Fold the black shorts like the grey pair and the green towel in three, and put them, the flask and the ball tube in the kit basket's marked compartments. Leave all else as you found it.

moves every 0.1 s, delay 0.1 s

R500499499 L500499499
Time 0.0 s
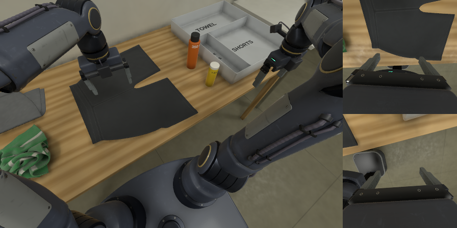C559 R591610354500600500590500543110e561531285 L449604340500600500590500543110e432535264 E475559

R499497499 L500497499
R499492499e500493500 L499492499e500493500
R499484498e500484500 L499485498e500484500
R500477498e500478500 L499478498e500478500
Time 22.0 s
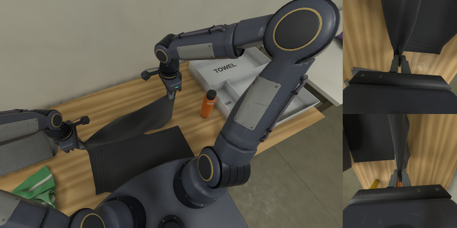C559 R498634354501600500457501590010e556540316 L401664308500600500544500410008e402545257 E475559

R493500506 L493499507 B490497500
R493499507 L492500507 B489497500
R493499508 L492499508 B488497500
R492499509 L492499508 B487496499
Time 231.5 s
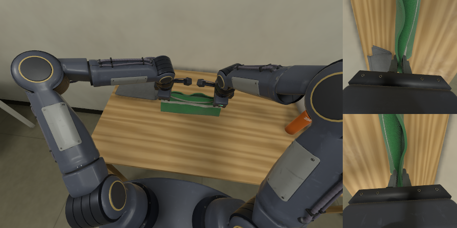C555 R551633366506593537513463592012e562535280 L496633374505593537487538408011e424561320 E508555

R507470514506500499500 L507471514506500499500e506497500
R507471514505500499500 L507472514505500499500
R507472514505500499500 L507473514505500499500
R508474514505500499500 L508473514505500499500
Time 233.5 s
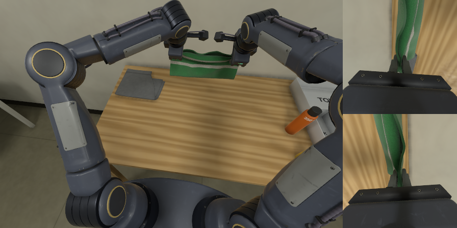C555 R561597387509582556512443581011e566534277 L507597395507582557488557419011e435557321 E508555

hold
hold
hold
hold
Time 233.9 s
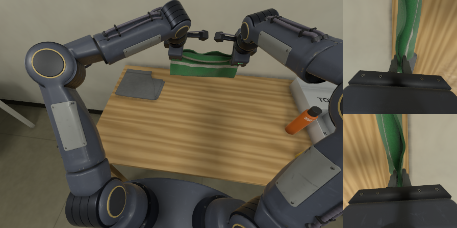C555 R561597387509582556512443581011e566534277 L507597395508582557488557419011e435557321 E508555

hold
hold
hold
hold
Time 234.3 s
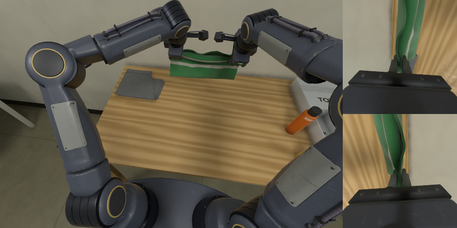C555 R561597387509582556512443581011e566534277 L507597395508582557488557419011e435557321 E508555

hold
hold
B500497500
B501491500
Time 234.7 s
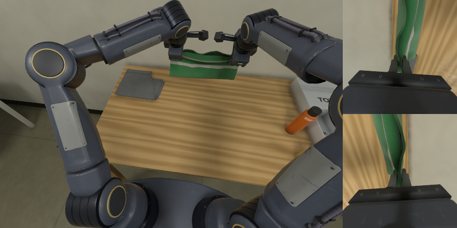C555 R561597387509582556512443581011e566534277 L507597395508582557488557419011e436557321 E508555

B502485500
B502479500
B502475500
B503470501
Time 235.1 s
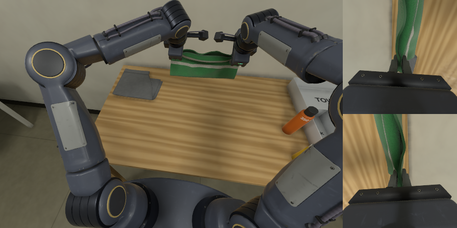C555 R561597387509582556512443581011e567534277 L507597395508582556488557419011e437557321 E508555

B504464501
B504458501
B505454500
B505450500
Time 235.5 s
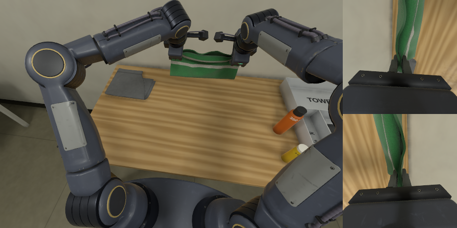C555 R561597387509582556512443581011e569534277 L507597395508582556488557419011e439557321 E508555

B506446500
B506441501
B506439501
B506435501
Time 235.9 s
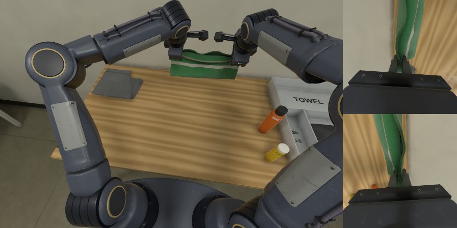C555 R561597387509582556512443581011e569534277 L507597395508582556488557419011e439557321 E508555

B507433501
B508430501
B508428501
B507425501
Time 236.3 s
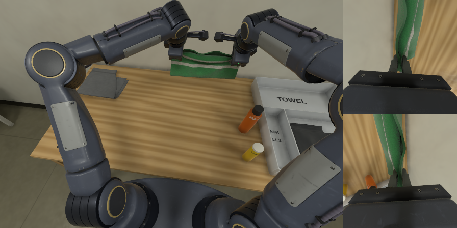C555 R561597387509582556512443581011e570534277 L507597395508582557488557419011e439557321 E508555

L501499498 B507424501
B508423500
B508423500
B508422501
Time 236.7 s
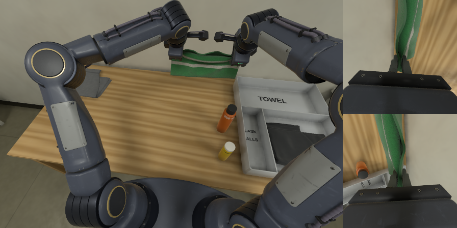C555 R561597387509582556512443581011e570534277 L507597395508582557488557419011e440557321 E508555

B508423501
B508425501
B508425501
B507427501
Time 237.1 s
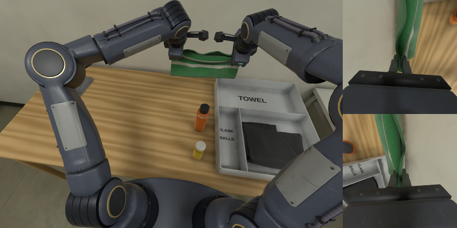C555 R561597387509582556512443581011e570534277 L507597395507582557488557419011e439557321 E508555

B507429501
B507430501
B507434501
B506437500
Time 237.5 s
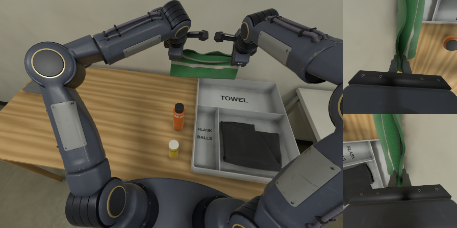C555 R561597387509582556512443581011e569534277 L507597395508582557488557419011e439557321 E508555

B506441500
B506443501
B505448501
B505453500
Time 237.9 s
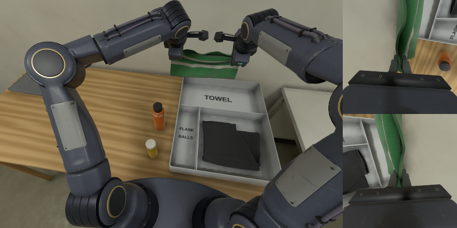C555 R561597387509582556512443581011e568534277 L506597395507582557488557419011e438557321 E508555

B504458500
B504463501
B503468501
B503473500
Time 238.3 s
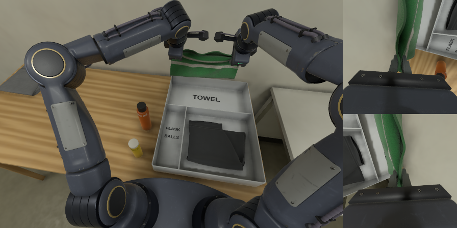C555 R561597387509582556512443581011e567534277 L506597395507582557488557419011e437557321 E508555

B502479500
B502483500
B501489500
hold
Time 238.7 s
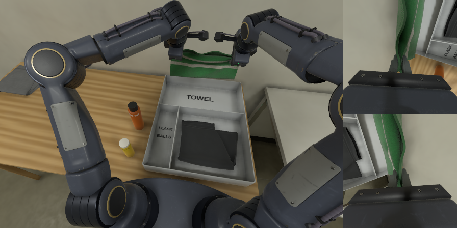C555 R561597387509582556512443581011e566534277 L506597395507582557488557419011e436557321 E508555

hold
hold
hold
hold
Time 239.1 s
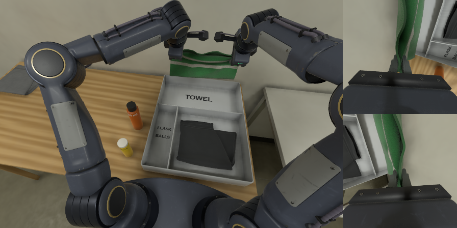C555 R561597387509582556512443581011e566534277 L507597395508582557488557419011e436557321 E508555

hold
hold
hold
R501502503 L501502503
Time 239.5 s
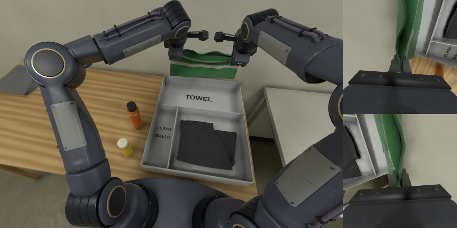C555 R561597387509582556512443581011e566534277 L507597395508582557488557419011e435557321 E508555

R502505507 L502505507
R503506510501500500500 L502507510501500500500
R503506510 L502507510
R502506510502500500500 L502506510
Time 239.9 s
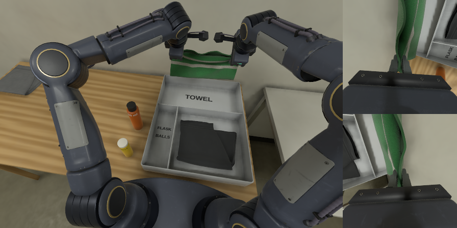C555 R562600390509582556512443581011e565536281 L507599398507582557488557419011e437559323 E508555

R503507510 L503507510502500499500
R503507511 L504508511
R503508511501500499500 L503508511
R503509512502500499500 L503509512501500500500
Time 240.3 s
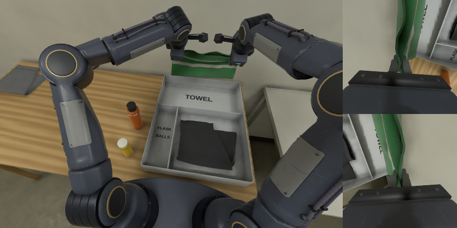C555 R563603395509582557512442581011e564538286 L509603403508581558488558420011e439562326 E508555

R503510512 L503510512
R503511512 L503511513502500500500
R504512513502500500500 L503512513
R504512514 L504512514
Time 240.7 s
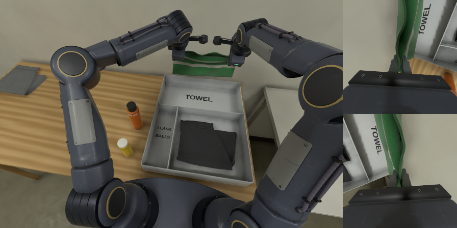C555 R564607400509581558512441580011e564540289 L510607408508581558488559420011e441564328 E508555

R504513514 L504513514501500499500
R504514514 L504514515502500499500e506516511
R503515514502500500500 L503515515
R503515515 L503516514
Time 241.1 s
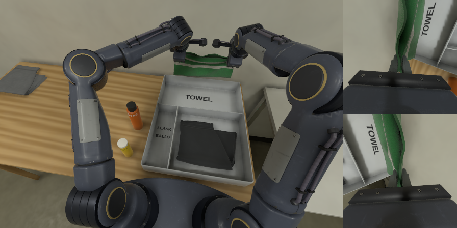C555 R566614407509580559512440579011e564545297 L512614415509580560488560421011e445571333 E508555

R504516514502500500500 L504516514502500500500
R504517514 L504517514
R504518513 L504518514
R504518514501500499500 L504518514501500499500
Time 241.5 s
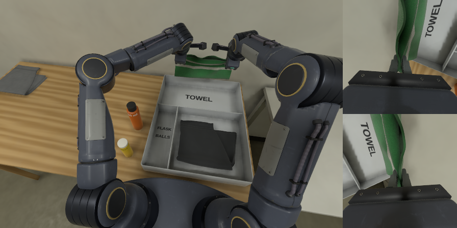C555 R568620413509579560512439578011e564549302 L513620421508579561488561422011e447574335 E508555

R504518514 L504519514
R504519514 L503519514
R504519514501500500500 L504519514
R503519513 L504519513
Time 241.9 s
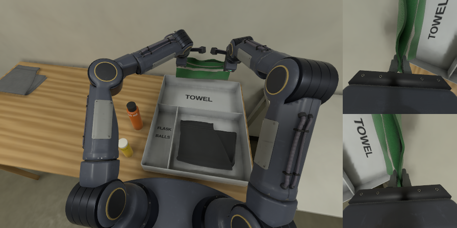C555 R569629419509579561512439578011e564556309 L515629427509579561489561422011e451580338 E508555

R503519512 L503519512
R503519511 L502519510
R503518509 L502518509
R502517507 L502518507e509519506
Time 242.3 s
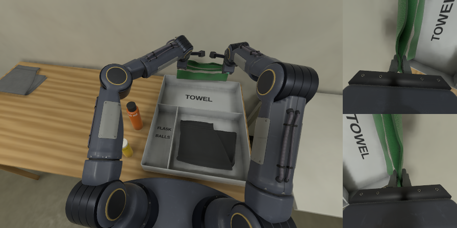C555 R571638425509579561512439578011e565565316 L516638433509579561489561422011e457588341 E508555

R502517506 L502517506
R501517504 L501517504
R500515503 L500515502
R500515501 L499514501
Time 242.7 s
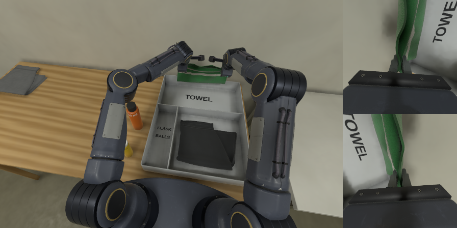C555 R572645428509579561512439578011e565569318 L517645436509579561489562422011e459593342 E508555

R500514500 L500514500500500500500
R500514499500500500500 L500514500
R500513499 L500514499
R500512500500500500500 L499513499500500500500
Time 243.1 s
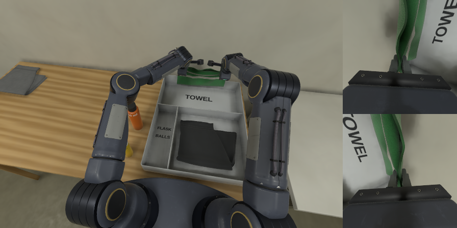C555 R572652428509579561512439578011e565573321 L517652437509579561489561422011e460597343 E508555

R499512500 L499512499
R499512499500500500500 L499512499499500500500
R500510499500500500500 L500511499
R500506499 L500506499
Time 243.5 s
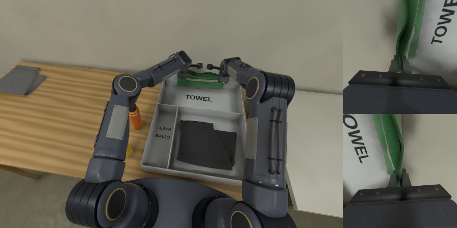C555 R572658429509579560512439579011e565576322 L517658437509580559489560421011e460599343 E508555

R500502499
hold
hold
hold
